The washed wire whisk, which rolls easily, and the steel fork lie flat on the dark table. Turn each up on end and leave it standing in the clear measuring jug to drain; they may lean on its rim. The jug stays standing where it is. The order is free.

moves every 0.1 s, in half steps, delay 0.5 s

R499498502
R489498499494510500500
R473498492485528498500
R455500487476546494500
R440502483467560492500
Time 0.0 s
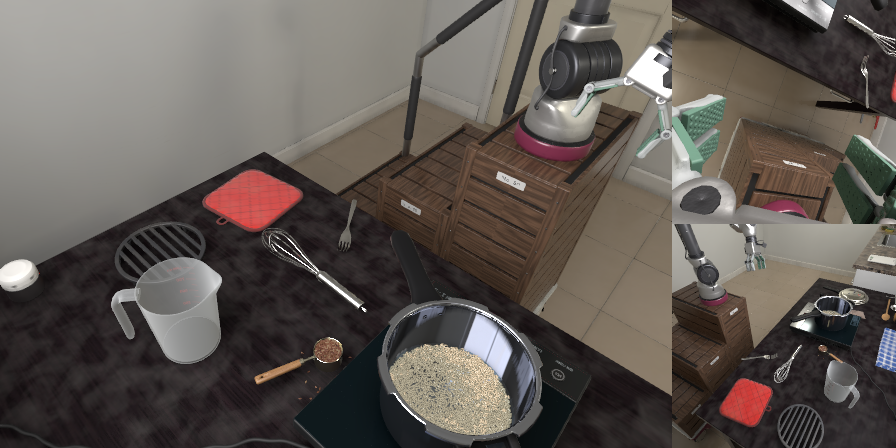C542 R619602425463593496426473562112

R430502483463570491500
R426504486460576490500
R425504490460578488500
R424504495460580488500
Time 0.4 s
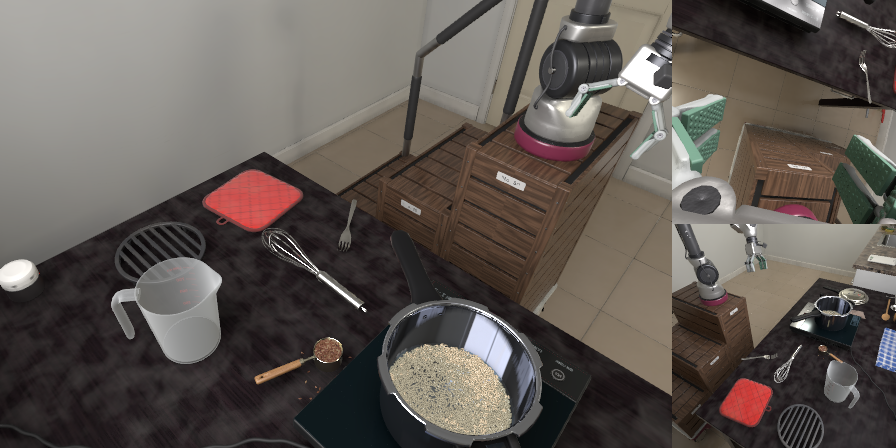C542 R616603424464593494434479572112

R423504497459580486500
R424506501461578483500
R425506505460578481500
R425506507462578481500
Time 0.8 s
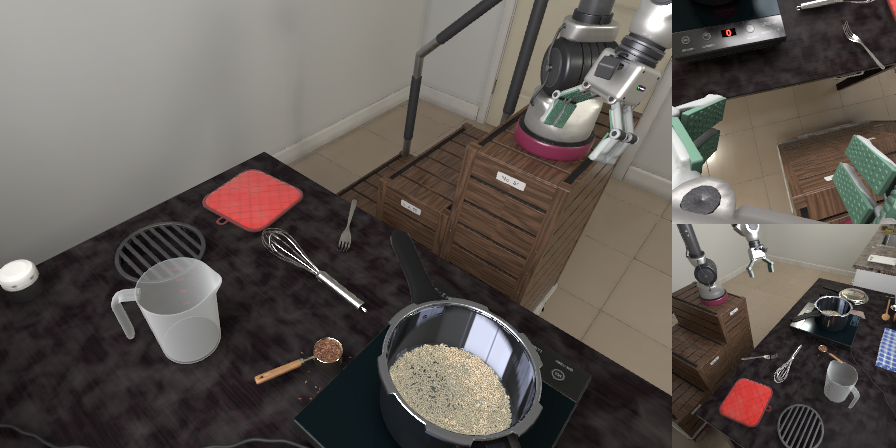C542 R602604420466593488477504597112

R426506511462578481500
R425508515463578478494
R426508519463578477500
R427510521464578474487
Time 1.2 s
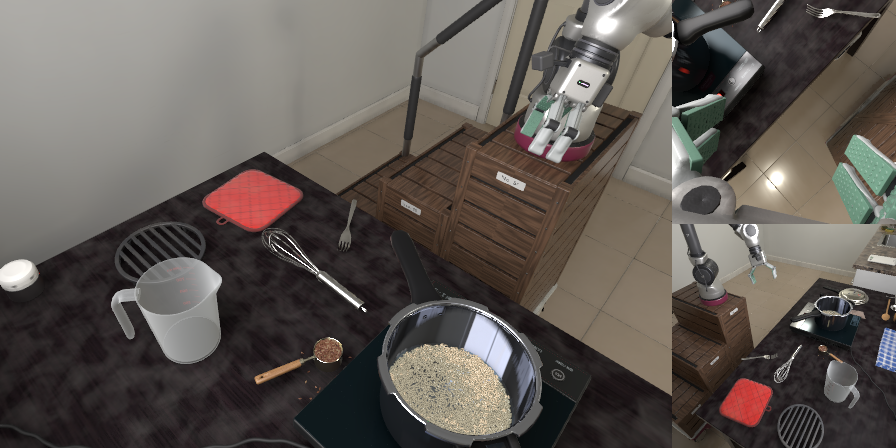C542 R587606419469593481534530589112

R427510523466578472500
R428512525466578472481
R431514528465578470500
R432514532467578469494
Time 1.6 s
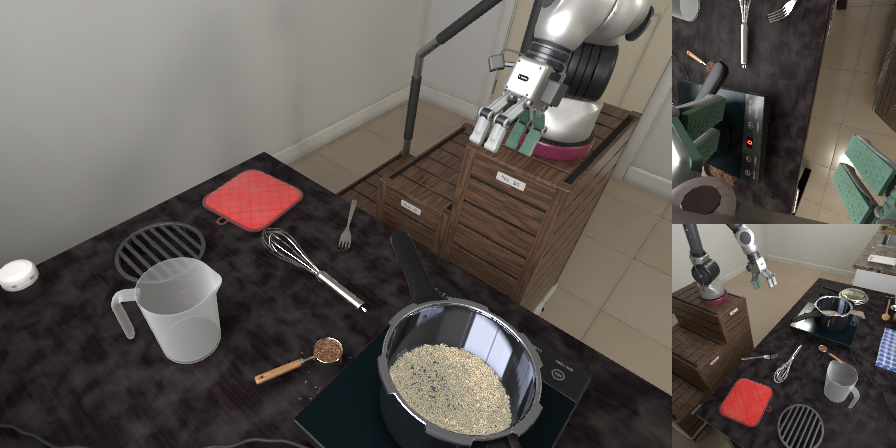C542 R572608421471592473579539548112

R434516534469576467500
R437518535470576464494
R439520536470574462500
R442520538470574462494
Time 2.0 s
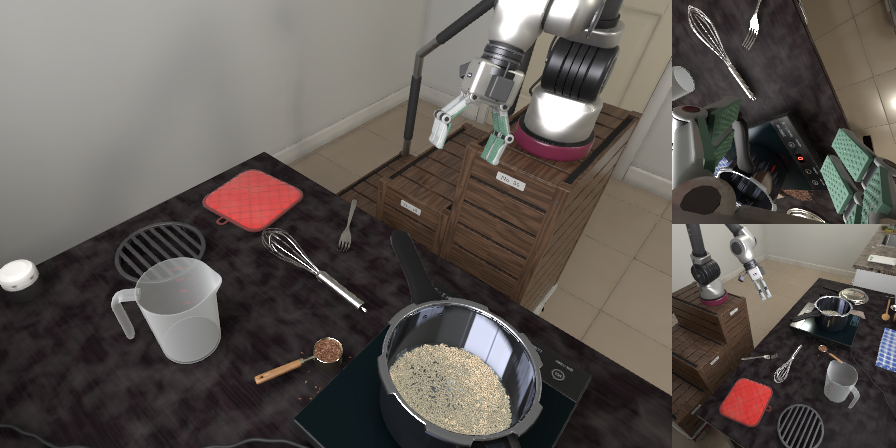C542 R558611424473590466596525490093

R446522537469574460500
R447522536471572460494
R448524538472572458500
R452526539472572456494
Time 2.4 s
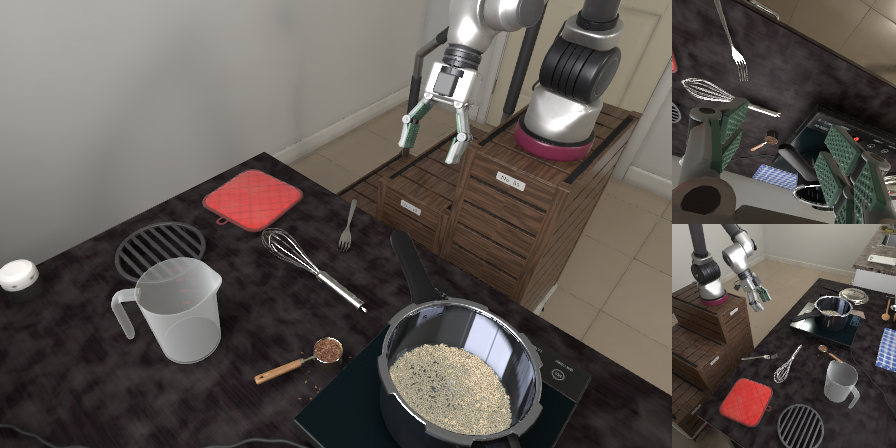C542 R544615430475588460578494438080

R456528538472570456500
R458530538471570454494
R462532537473570451500
R464532538475568451494
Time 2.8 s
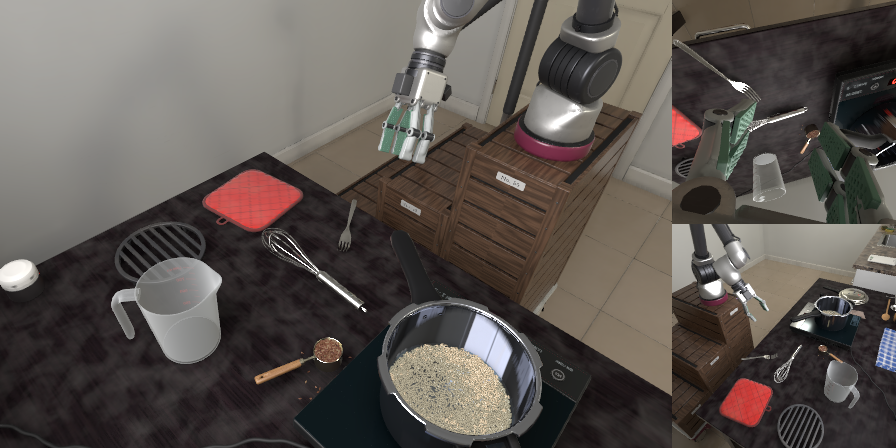C542 R533620437478586453532461414067

R466534538475568451500
R470536537474568449500
R474538534476568448500
R477540533478566446500
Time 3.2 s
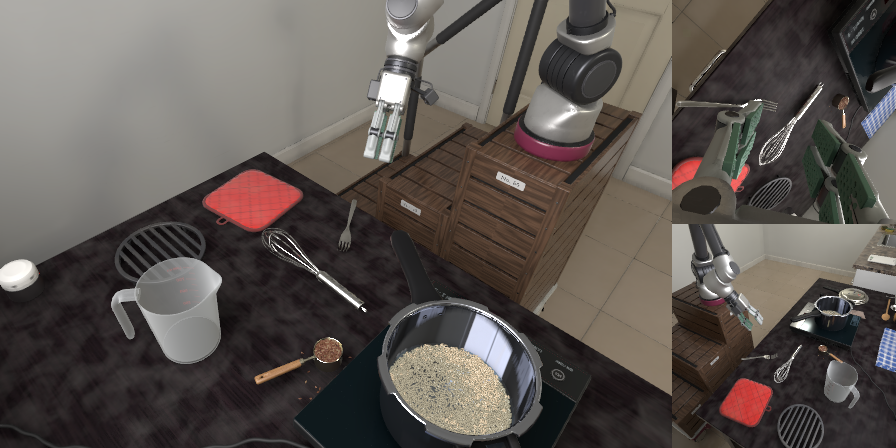C542 R524626444481583447472444422055

R481540530478562446500
R485540529478560448500
R488534524482552455500
R493528520487540464500
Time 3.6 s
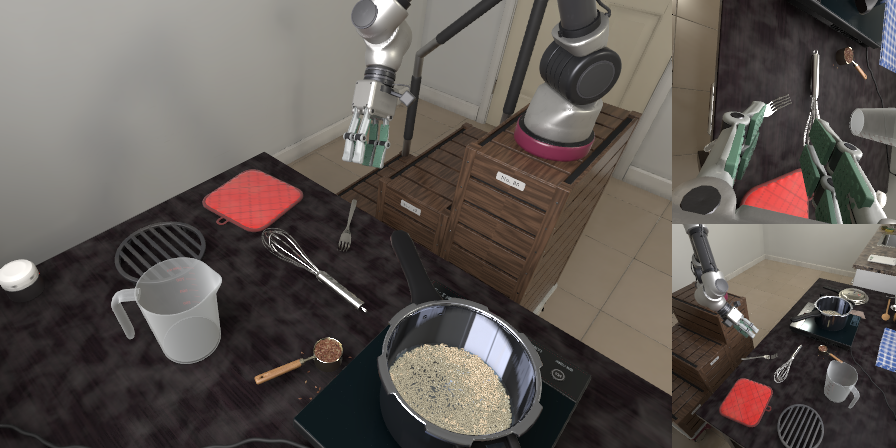C542 R517634451484579441422453458048

R497516513492526477500
R500506506
R501498502499502498500
hold
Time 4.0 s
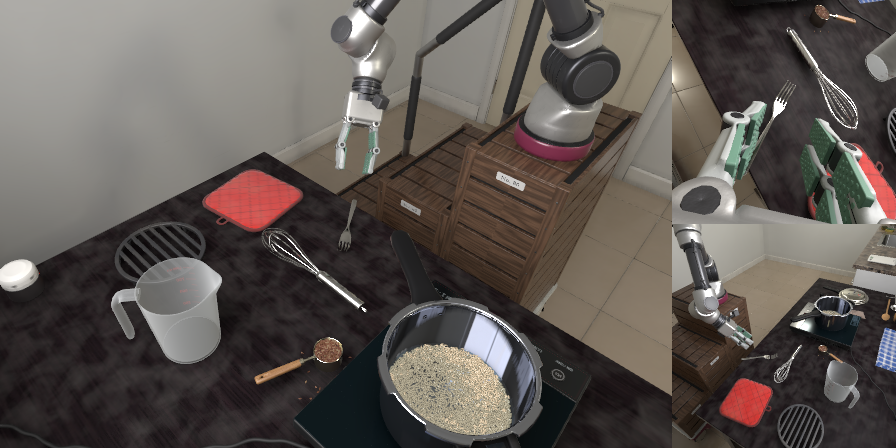C542 R513642456487576436401485503048

hold
R500508494
R501526481
R501546473
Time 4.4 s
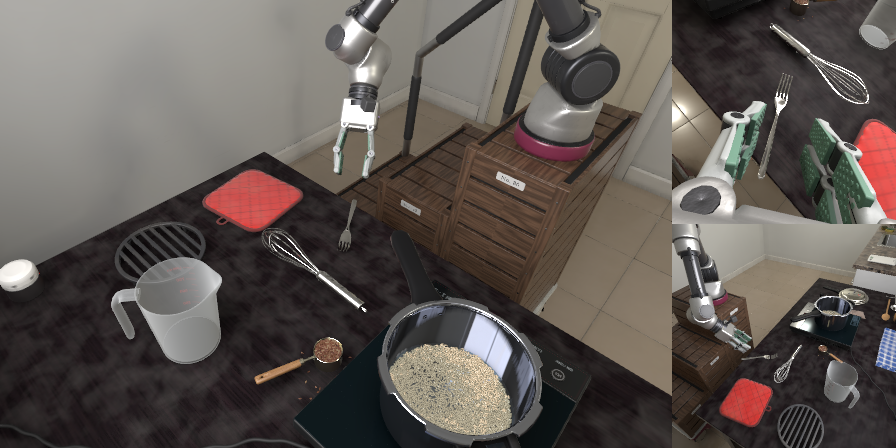C542 R512646458488574434402500518048

R503560470
R502564477
R502560485
R500550494
R501536498
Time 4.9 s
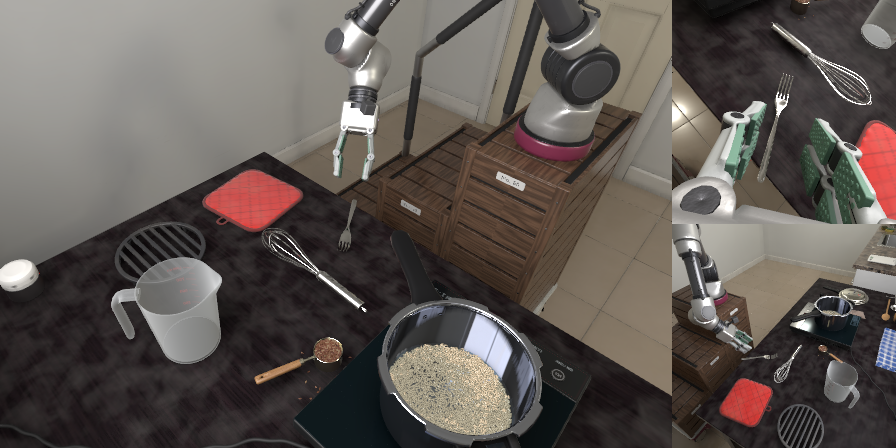C542 R512648456488575434402500518048

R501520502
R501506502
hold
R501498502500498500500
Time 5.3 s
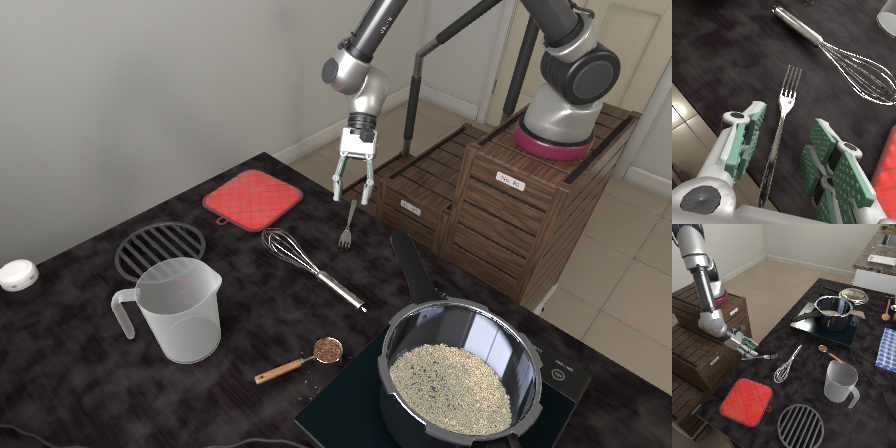C542 R512661451488575434402500518048

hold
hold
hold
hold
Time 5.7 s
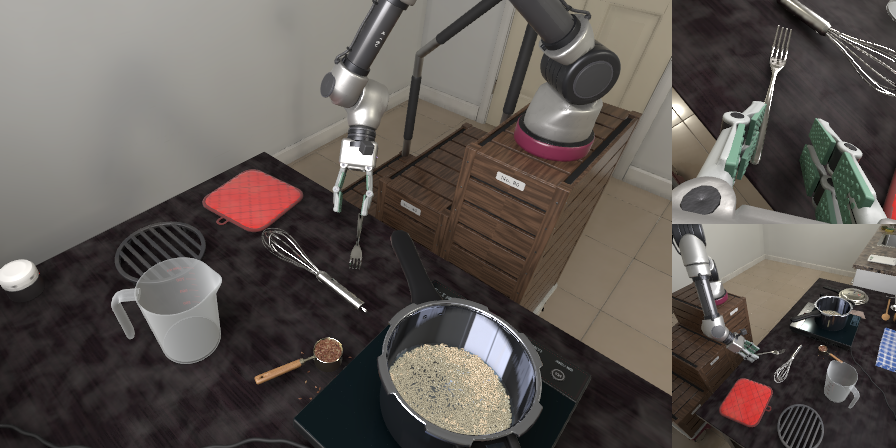C542 R512667450488574434402500518048

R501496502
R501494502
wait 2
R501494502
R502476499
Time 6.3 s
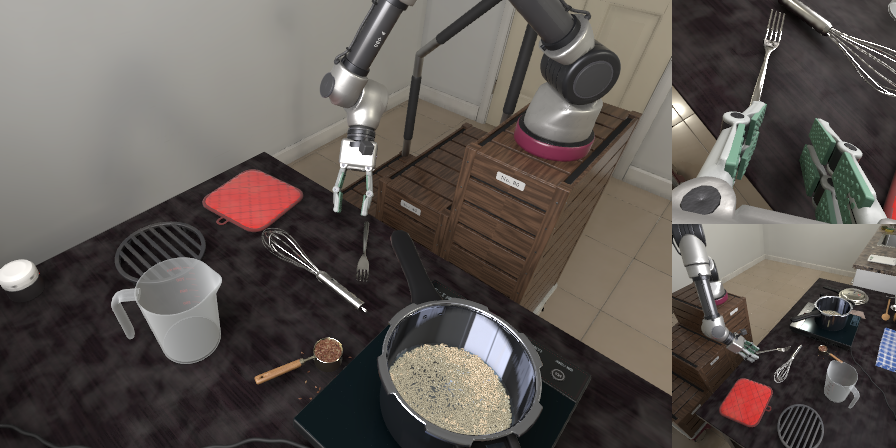C542 R512667450488574434402500517048

R503458495
R508444483
R512444468500498500500
R520458449500494500500
R523478436500490500500
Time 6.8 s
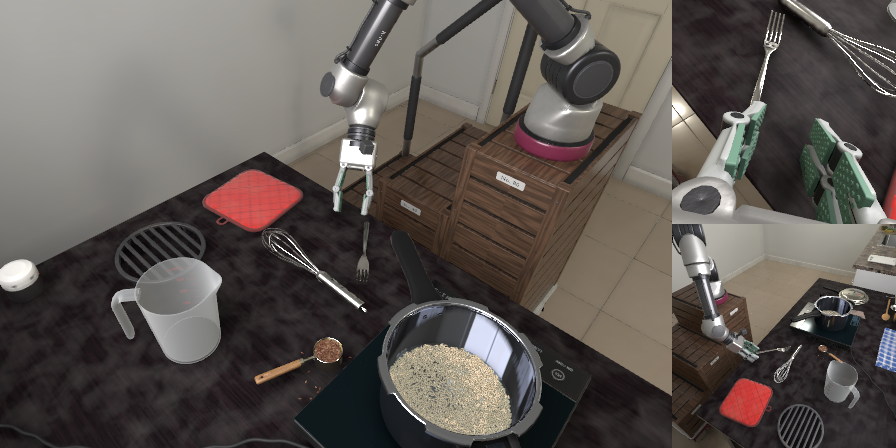C542 R512666450488575434402500517048

R523508436500490500500
R519532447498492501500
R516548465
R510546481
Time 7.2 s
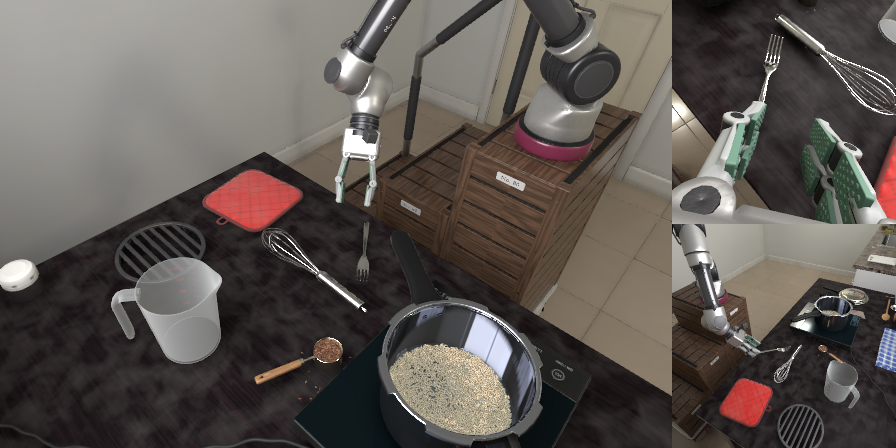C542 R514657447488575434401500517048

R504538493499500498500
R502528499
R502514501
hold
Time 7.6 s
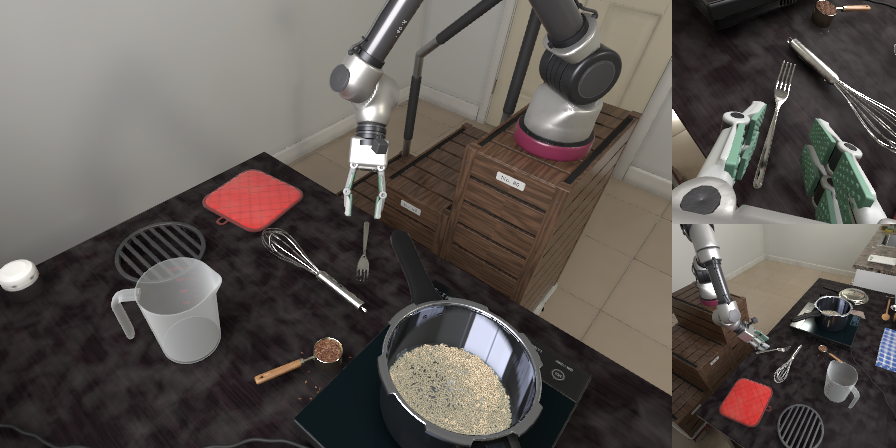C542 R518657434492575434401500511048

hold
hold
R499504498
R501508496500502500460
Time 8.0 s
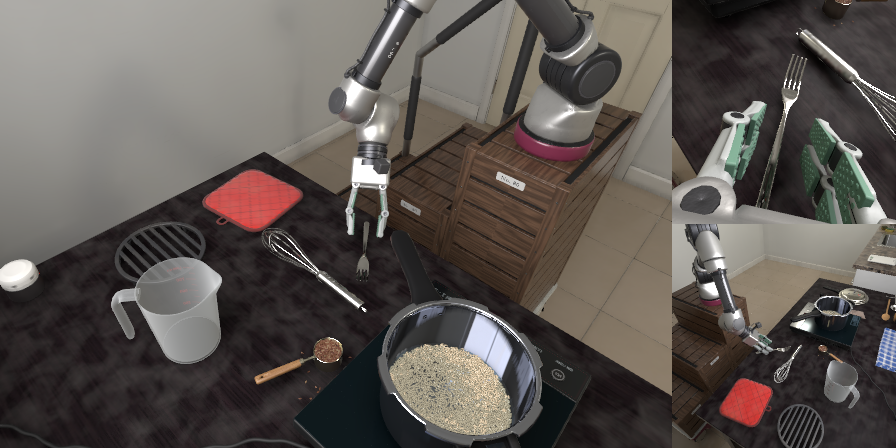C542 R519666431493575434401500510048

R501506496500502500460
R502500499500500500460
R501498502
hold
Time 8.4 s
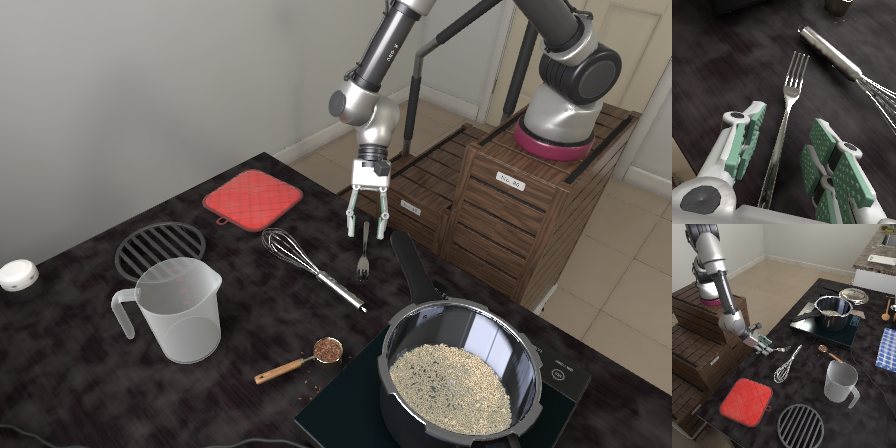C542 R520667431493574434401500510048

R501498502500500500462
hold
hold
hold
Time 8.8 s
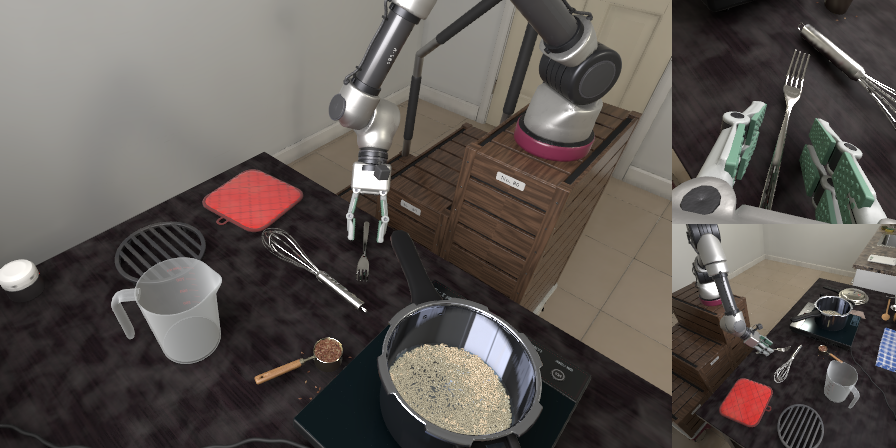C542 R520668430493575434401500511046

hold
R498468501
R496436499499500504500
R488406495503492518500
R480394487507482533500
R467386477512474545500
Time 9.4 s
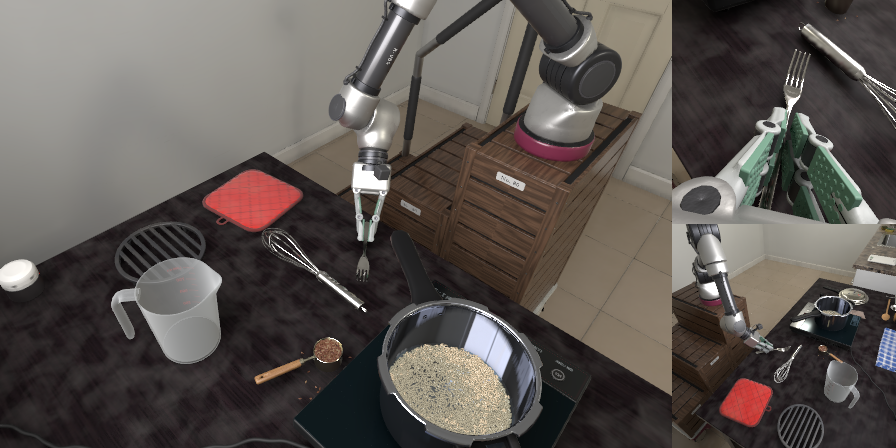C542 R520668430493575434401500511008

R459384471514472548500
R449390464517470549500
R443396455519470549500
R435402449521470548500
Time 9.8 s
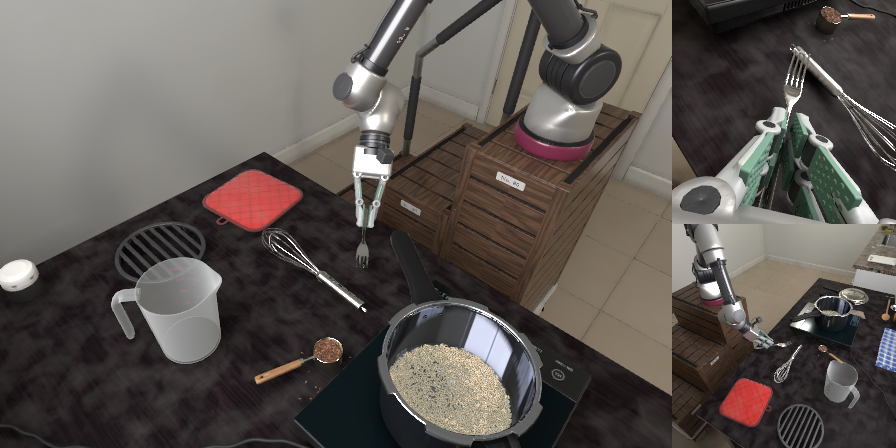C542 R518655429489575434401492507008

R430408444522472546500
R425416441524472545500
R421424436528472544500
R418432432530472544500
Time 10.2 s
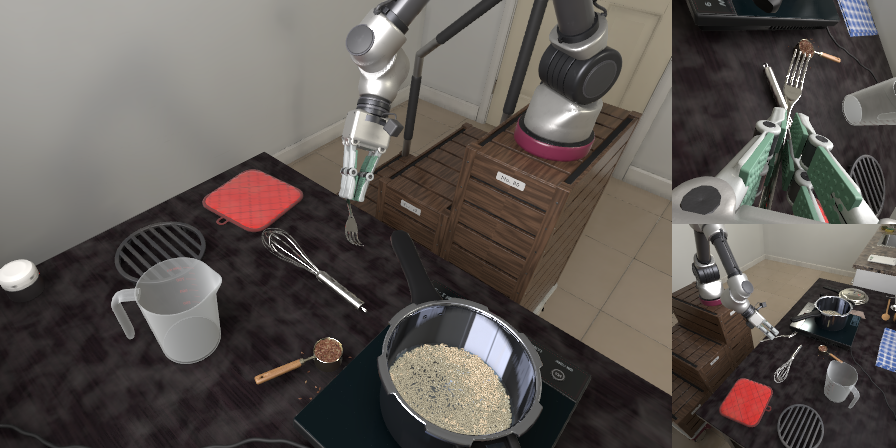C542 R510633423477576439409460485008

R416440431529470542500
R414448431531470541500
R414454431533472539500
R416462431537472538500
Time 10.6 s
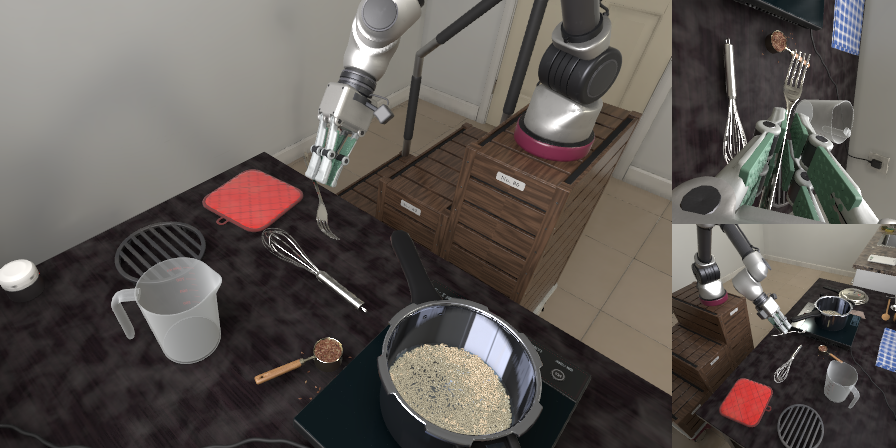C542 R496616411465576446431440459008

R416472433538472536500
R419482436540470535500
R422488440542472533500
R428494444543472530500
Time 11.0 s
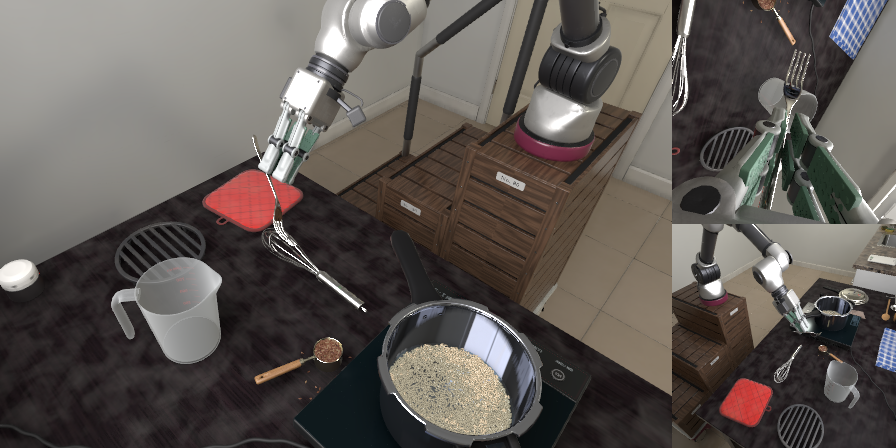C542 R479604397454577455461437433008

R431502450544474528500
R438510458543474524500
R447514464542476520500
R460514475535480516500
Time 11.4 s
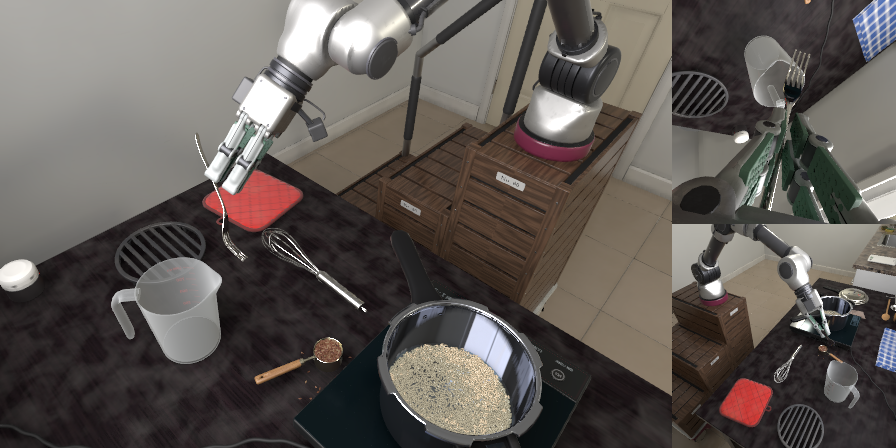C542 R462599383444576466490453412008

R473514482528486511500
R486508493517492508500
hold
hold
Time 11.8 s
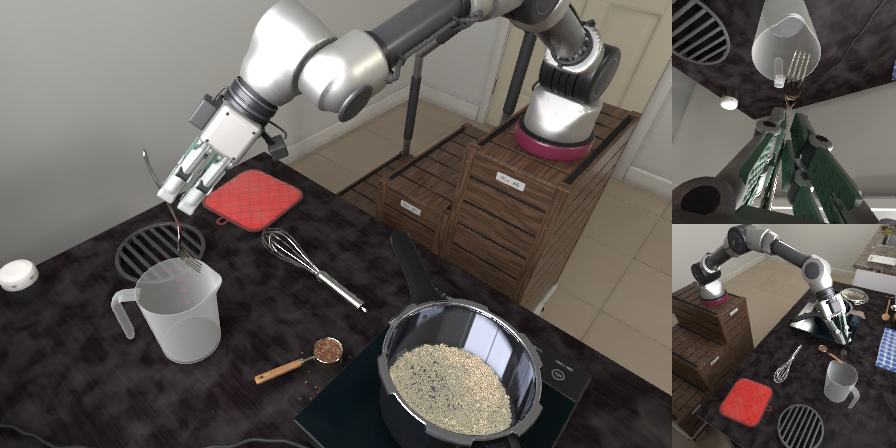C542 R449599373437574477514482403008

hold
hold
hold
hold
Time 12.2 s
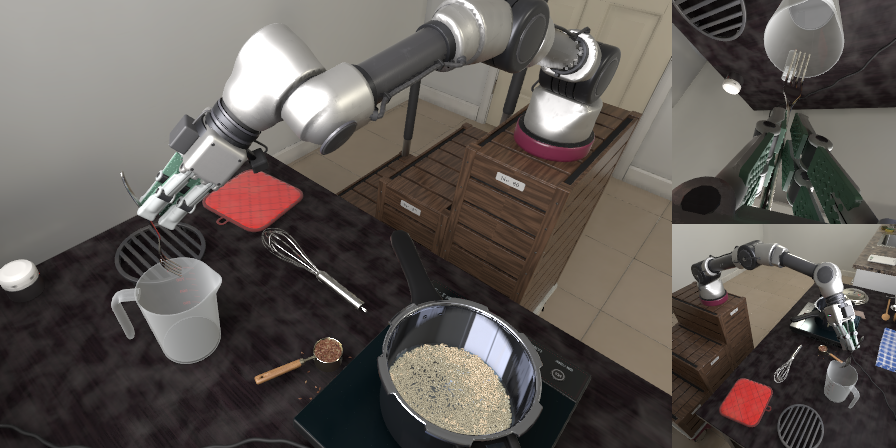C542 R444602369433573484524501403008

R502498506
hold
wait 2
R490524501
R481552499
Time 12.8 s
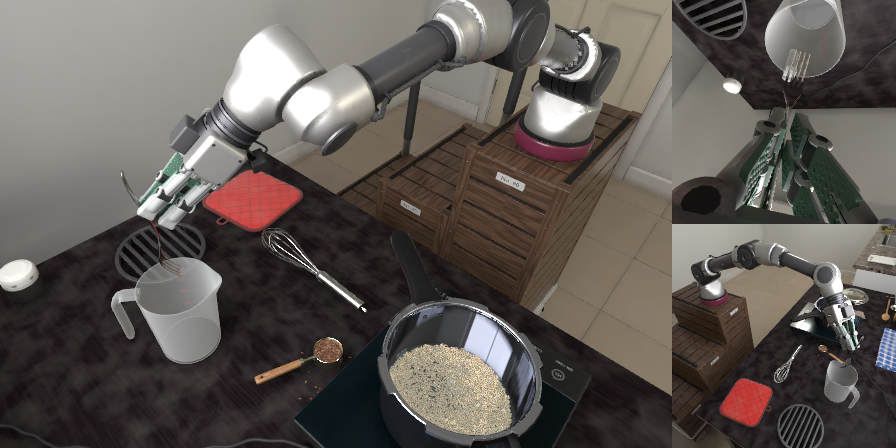C542 R444602369433573484524500403008

R475584498
R477592500
R482600501
R488594501
R495578503
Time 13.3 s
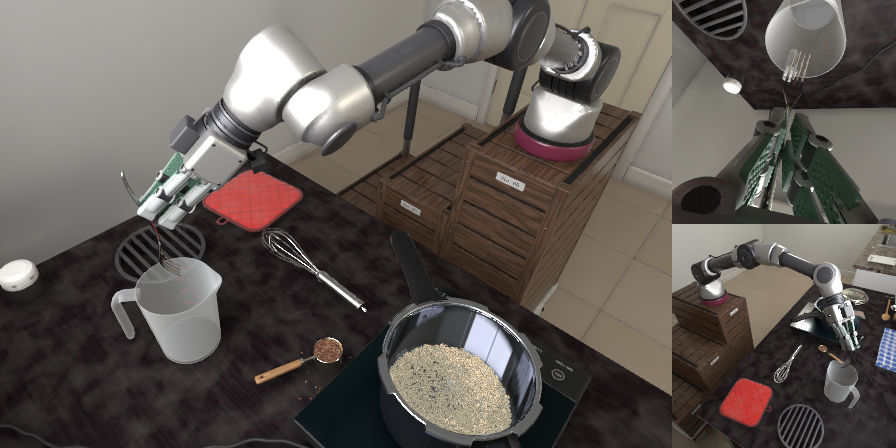C542 R444603369433573484524500403008

R499560504
R501530504
hold
hold
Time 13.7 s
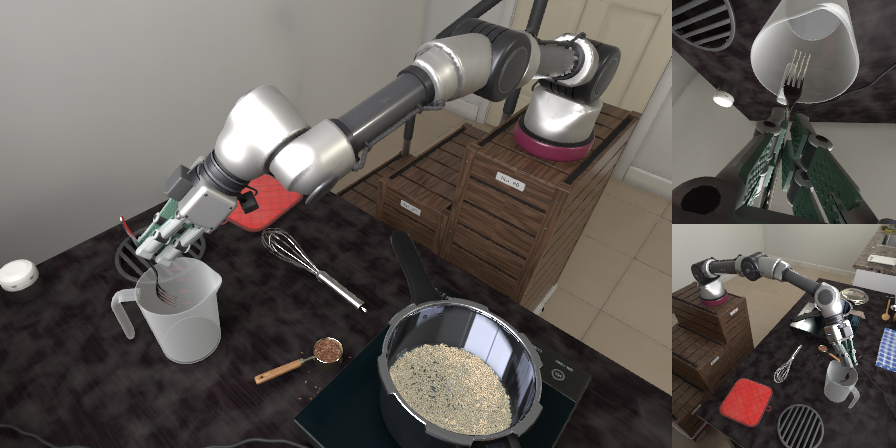C542 R439622368433573484523500403008

hold
hold
R498510501
R494524500
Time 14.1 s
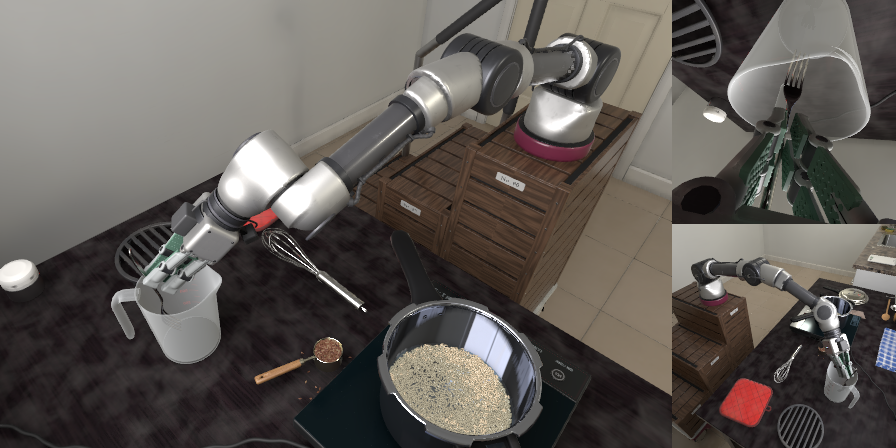C542 R438636368433573484523501403008

R492532500
R494524502
R499514502
R501508504500500500510
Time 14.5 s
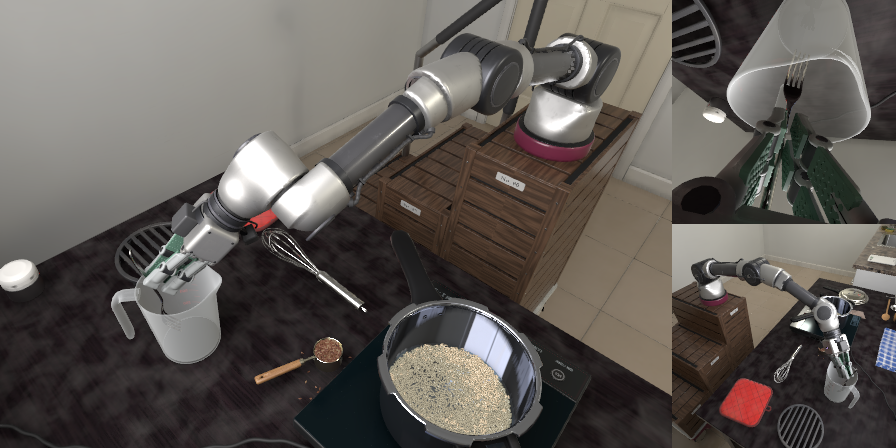C542 R438636368433573484523500403008

R501502504
hold
hold
hold
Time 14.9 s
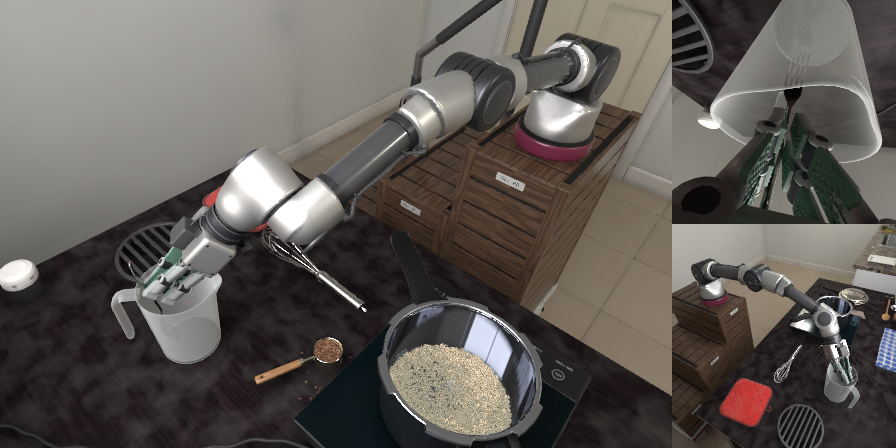C542 R436642368433573484523501403008

hold
hold
hold
R516474506
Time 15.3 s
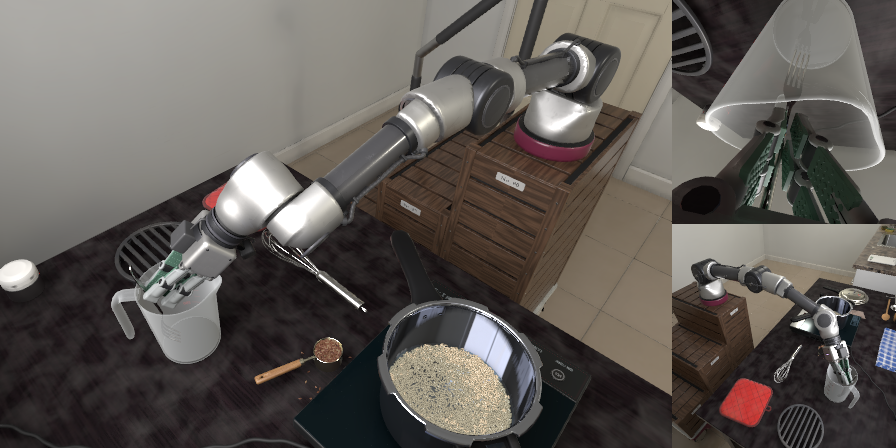C542 R436643368433573485523501403009

R529452509502496499500
R536434513518488499500
R536444518539478498500
R539446517550470495500
R542448520554464492500
R547450523553462490500
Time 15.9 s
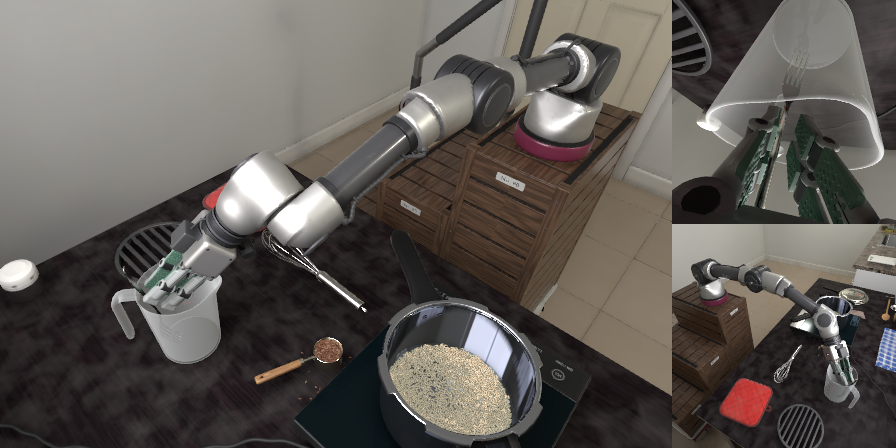C542 R437642368433573485523501403018

R549456529553460488511
R552464532552460486500
R557472535552458485522
R561480538549456481500
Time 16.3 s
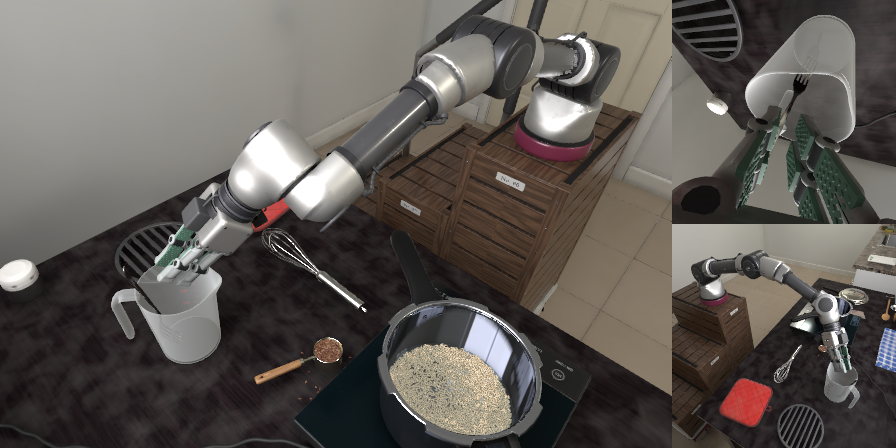C542 R444630370435576491537521409018

R564486541546454480534
R568498546544454478500
R570506548542454477500
R571516550541452475500
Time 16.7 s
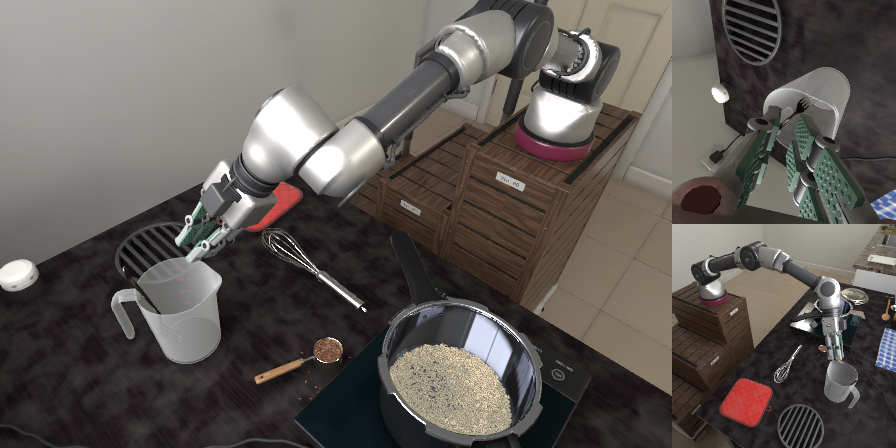C542 R454622375442581503561546436018

R571526550539450473500
R573538549536450472500
R570546548534448473500
R565556545532448471500
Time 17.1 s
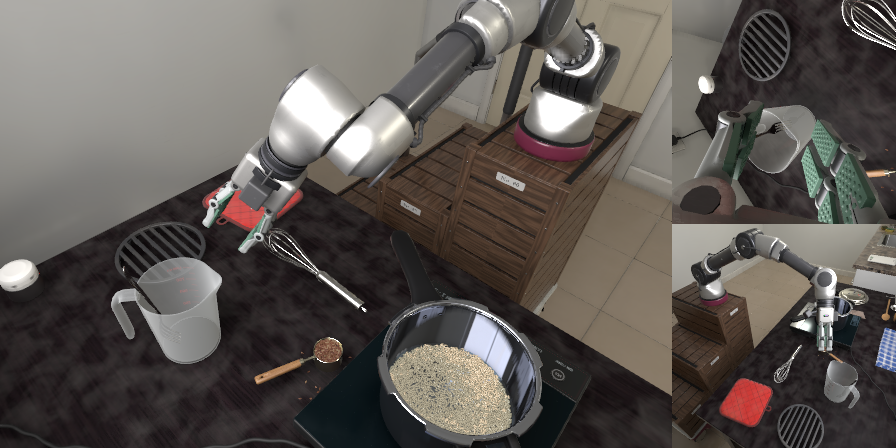C542 R467619383450586512582552476052

R560562540529448470500
R549568531525448471500
R541572522520452474500
R529568515515466479500
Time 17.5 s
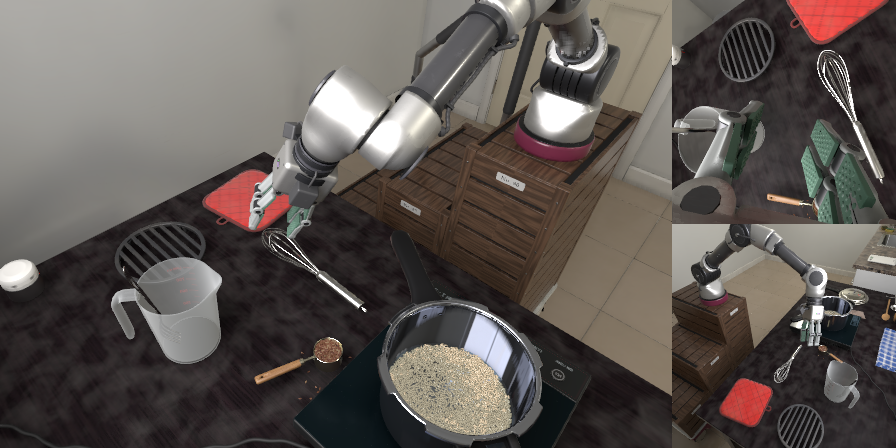C542 R481625392459589520591538518052

R519556508509478487500
R509530502
R502510501
R501496502499500498500
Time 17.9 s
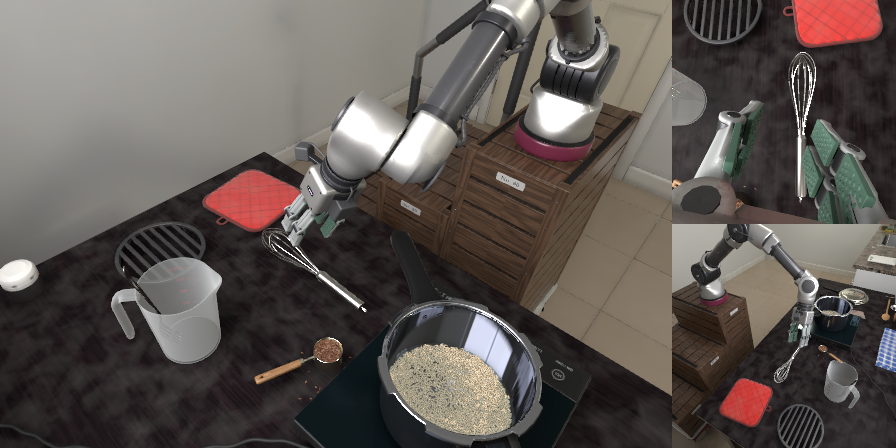C542 R493637400468591525581513557052

hold
hold
hold
hold
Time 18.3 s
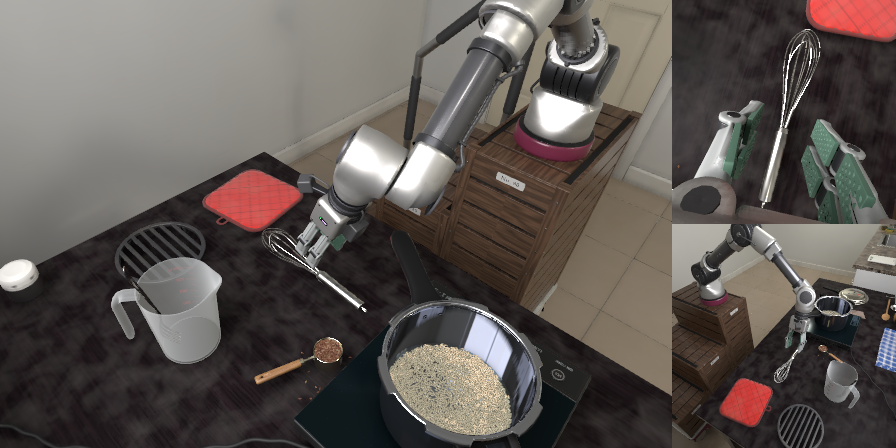C542 R497649401473592527570500571052

R499496502
hold
R499496502
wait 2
R503516503501498502500
R505536505503498505500
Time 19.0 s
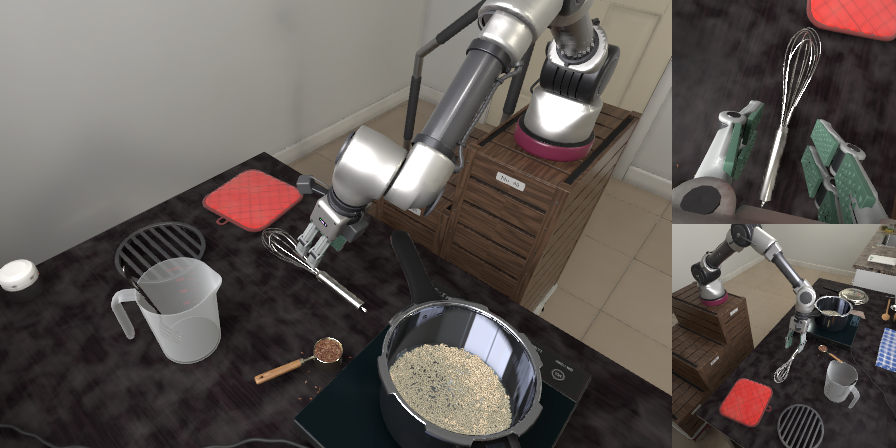C542 R497649401474593527570500571052

R509554504506498507500
R509558504506496507500
R509556502
R507548502501498502500
R504536501501498502500
R504526501
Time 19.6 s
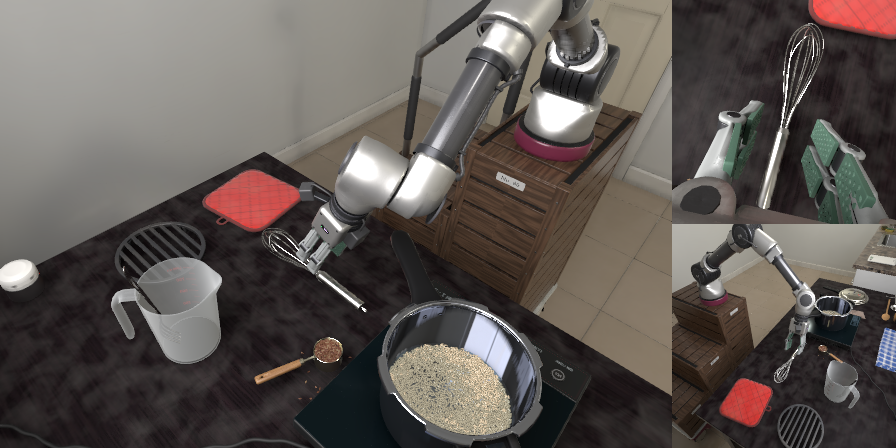C542 R497654402471592528570500572052

hold
hold
R499496502
hold
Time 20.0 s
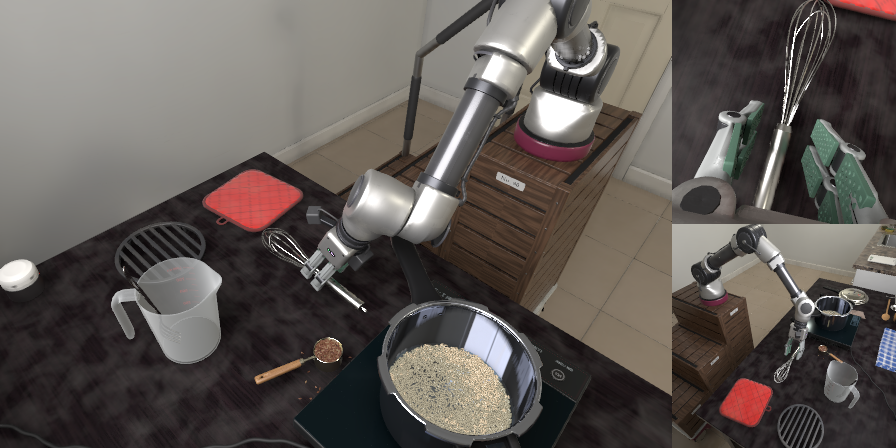C542 R499665401468590530568500573052

R501498502500500500460
R501496502500500500460
R501496502500500500460
hold
